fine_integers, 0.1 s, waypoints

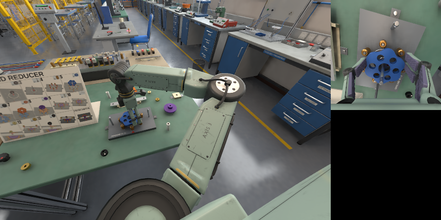R 672 -28 55, 1 0 -100, -99 -14 -1, 93. Base. Camera 231 -30 522, 64 -26 -72, -38 -93 0
67185,-2768,5492,-23753,20551,-124,9308,0,0,0

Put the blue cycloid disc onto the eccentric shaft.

67185,-2767,5192,-23770,20548,30,8384,36,-7,0
